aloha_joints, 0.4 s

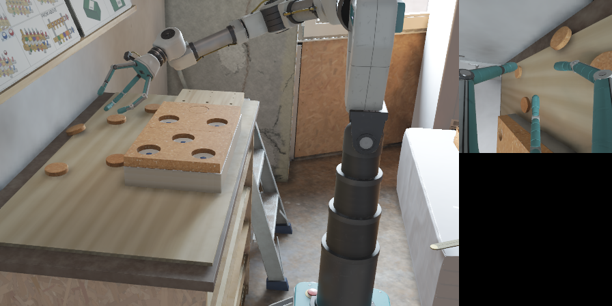R joints 67 53 -88 74 -31 31 -71, 735 -153 101, 49 73 -47, -43 -27 -86, 74, tips 0 -43 200, 38 22 200, -38 22 200. Torso joints 383. Base. Camera 169 1370 690, 12 -90 -43, -99 -14 1
[1.162, 0.921, -1.530, 1.293, -0.541, 0.543, -1.246, 0.42, 0.000, -0.043, 0.200, 0.038, 0.022, 0.200, -0.038, 0.022, 0.200, 0.383, 0.000, 0.000, 0.000]

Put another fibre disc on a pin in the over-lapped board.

[1.172, 0.643, -1.526, 0.858, -0.479, 0.598, -1.257, 0.42, 0.000, -0.043, 0.200, 0.037, 0.022, 0.200, -0.038, 0.022, 0.200, 0.383, 0.000, 0.000, 0.000]
